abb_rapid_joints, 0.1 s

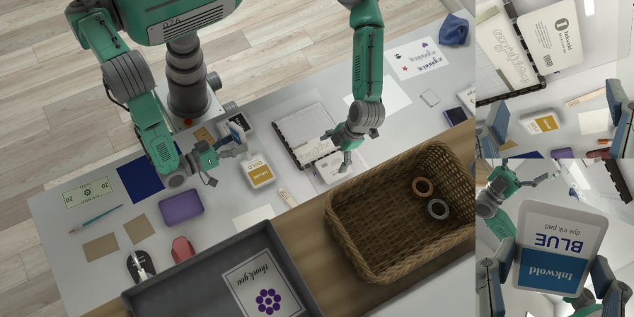R joints 119 -1 2 100 92 -87 -22, 497 -50 180, 1 100 -2, -76 -1 -65, 83. L joints 112 18 44 64 -39 -62 108, 651 199 134, 0 -23 -97, 99 -10 3, 102. Torso joints 243. Base. Camera 970 -370 1368, -33 23 -92, 48 87 4
T_ROB_R: MoveAbsJ [119.4,-1.2,2.2,100.4,91.6,-86.7,-22.1], vmax, fine, tool0;
T_ROB_R: g_MoveTo 82.8;
T_ROB_L: MoveAbsJ [112.0,18.3,44.0,64.1,-39.2,-61.9,108.2], vmax, fine, tool0;
T_ROB_L: g_MoveTo 101.9;
Set_torso [242.8];
Set_base [0.0,0.0,0.0];

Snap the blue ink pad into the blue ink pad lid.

T_ROB_R: MoveAbsJ [119.2,-1.2,2.2,100.4,91.6,-86.8,-22.2], vmax, fine, tool0;
T_ROB_R: g_MoveTo 70.9;
T_ROB_L: MoveAbsJ [106.4,10.4,39.9,51.8,-41.5,-69.1,110.7], vmax, fine, tool0;
Set_torso [244.2];
Set_base [-0.1,0.1,0.0];
